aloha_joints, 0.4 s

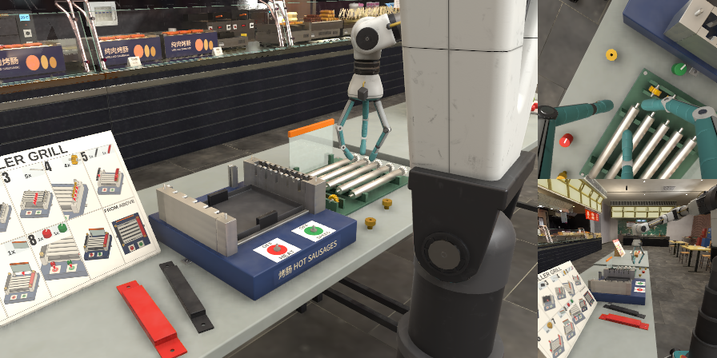R joints 65 89 -88 112 80 -69 32, 398 -534 940, 0 0 -100, 99 -13 0, 45, tips 0 -29 199, 25 14 199, -25 14 200. Torso joints 490. Base. Camera -115 495 1326, 58 -73 -37, -79 -61 -2
[1.129, 1.554, -1.527, 1.962, 1.404, -1.203, 0.565, 0.26, 0.000, -0.029, 0.199, 0.025, 0.014, 0.199, -0.025, 0.014, 0.200, 0.490, 0.000, 0.000, 0.000]

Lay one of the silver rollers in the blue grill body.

[1.132, 1.555, -1.525, 1.979, 1.396, -1.212, 0.583, 0.26, 0.000, -0.029, 0.199, 0.025, 0.015, 0.199, -0.025, 0.014, 0.199, 0.490, 0.021, -0.093, 0.006]
